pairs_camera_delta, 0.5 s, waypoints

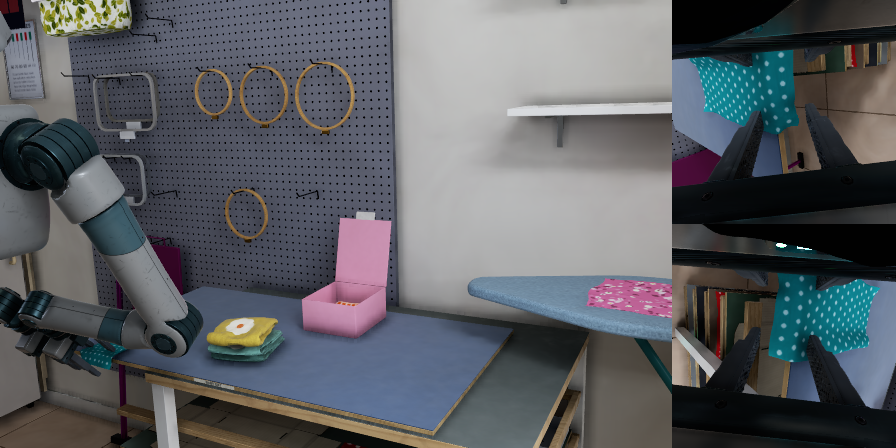R -598 347 1690, 29 60 75, 37 -79 48, 59. L -664 342 1728, 47 58 67, -30 81 -50, 53. Base. Camera 657, -4 -98 -20

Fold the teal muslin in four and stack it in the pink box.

R: position x=+10 y=+2 z=+16 rotation rx=+8.6 ry=+0.8 rz=-5.0 grip=-1 | L: position x=+10 y=+2 z=+16 rotation rx=+9.4 ry=+0.3 rz=-5.9 grip=+3 | base forward=+0 left=+0 turn_left=+0.0
